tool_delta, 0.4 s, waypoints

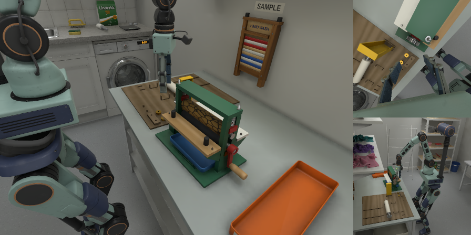R -37 306 687, 0 100 1, -15 1 -99, 74. Base. Camera 519, 1 56 83, 100 -1 0

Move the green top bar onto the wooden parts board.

R549555440499499551500 B500500500
